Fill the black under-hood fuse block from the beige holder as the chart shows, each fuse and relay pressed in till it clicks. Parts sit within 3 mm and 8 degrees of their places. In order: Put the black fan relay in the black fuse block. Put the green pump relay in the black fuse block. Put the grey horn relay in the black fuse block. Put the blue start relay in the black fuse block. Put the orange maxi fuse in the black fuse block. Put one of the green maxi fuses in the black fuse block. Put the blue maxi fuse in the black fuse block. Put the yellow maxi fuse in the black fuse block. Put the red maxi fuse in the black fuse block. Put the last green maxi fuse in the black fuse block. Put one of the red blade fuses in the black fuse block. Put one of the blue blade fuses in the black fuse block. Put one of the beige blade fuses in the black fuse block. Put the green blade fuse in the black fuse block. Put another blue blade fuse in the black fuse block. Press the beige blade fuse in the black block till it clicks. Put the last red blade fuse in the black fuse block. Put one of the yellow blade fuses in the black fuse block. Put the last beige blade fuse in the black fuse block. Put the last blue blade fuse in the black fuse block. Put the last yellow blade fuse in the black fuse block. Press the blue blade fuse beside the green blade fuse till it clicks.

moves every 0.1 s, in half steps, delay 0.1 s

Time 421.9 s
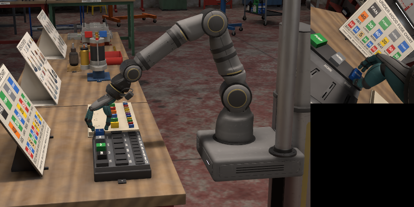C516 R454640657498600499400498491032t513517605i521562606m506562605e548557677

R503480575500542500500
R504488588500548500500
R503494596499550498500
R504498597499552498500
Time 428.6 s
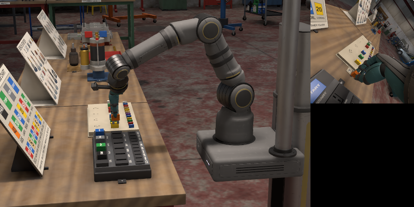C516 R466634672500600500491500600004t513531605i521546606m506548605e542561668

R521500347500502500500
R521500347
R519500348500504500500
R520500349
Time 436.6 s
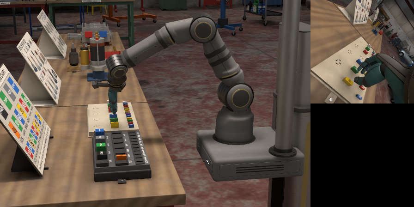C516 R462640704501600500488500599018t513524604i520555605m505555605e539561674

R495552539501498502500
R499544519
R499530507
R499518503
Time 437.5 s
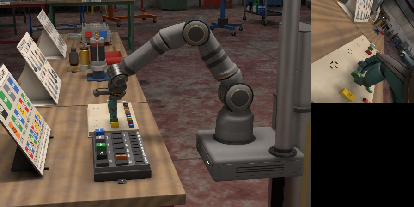C516 R461649711500600500487500599018t513524604i520555605m505555605e534563675

R500500500
hold
R502500499
hold
R500500500
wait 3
R500500500t500502500i500497500m500498500
Rt500504500i500495500m500495500
Rt500504500
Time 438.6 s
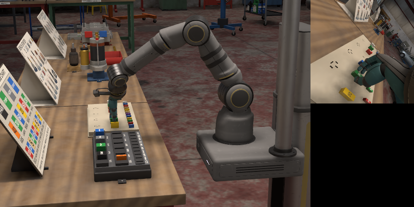C516 R461650711500600500487500599016t513525604i520553605m505554605e535563675

Rt500504500i500495500m500495500
Rt500504500i500495500m500495500
Rt500504500i500495500m500495500
Rt500501500i500499500m501500500
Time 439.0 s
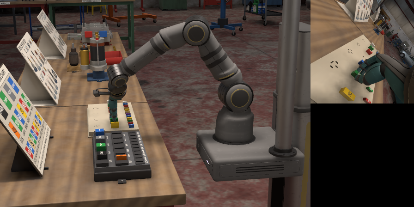C516 R461650711500600500487500599007t513529605i520548606m505548606e535563675

Rt501507497i499497498m500498498
Rt501513495i499495497m500495497
Rt502516494i498492497m499493496
hold
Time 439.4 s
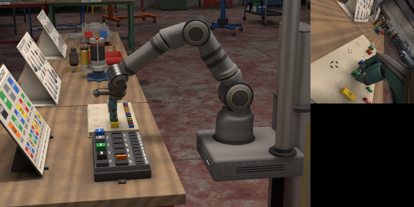C516 R461650711500600500487500599005t513530604i520547605m506548605e535563675

Rm499493497
Ri499492497
hold
hold
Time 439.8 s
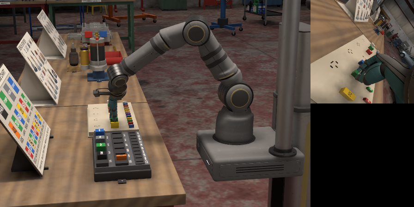C516 R461650711500600500487500599004t513530604i520547605m505547605e535563675

R500490500
R500480500
R501458497
R501440488
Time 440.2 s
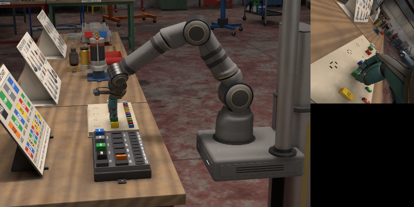C516 R461648711500600500487500599004t513530604i520547605m505547605e535563675

R505426461
R508424430
R513442396
R515464370
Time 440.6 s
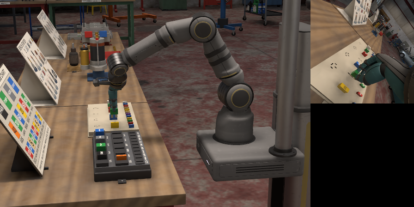C516 R462638705500600500487500599004t513530604i520547605m505547605e540561675

R518484355
R520494349
R522498348
R522500348
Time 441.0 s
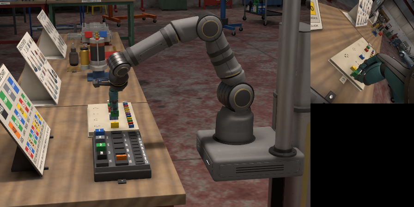C516 R464635683500600500487499599004t513530604i520547605m505547605e543559671

R520500349
R519500348
R519500348
R520500349e474528455
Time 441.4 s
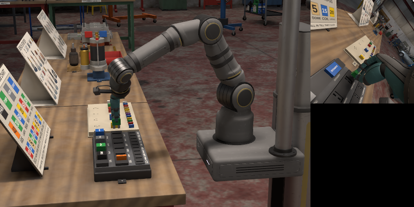C516 R467634660500600501487499599004t513530604i520547605m505547605e542561665

R522500348
R522500348
R522500353
R519504361
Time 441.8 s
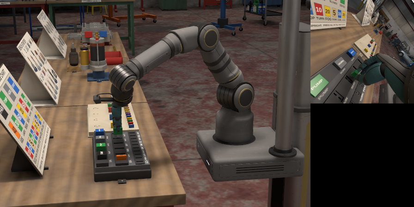C516 R470634637500600501487499599004t513530604i520547605m505547605e538566657

R516510381
R513518405
R509524439
R504526469
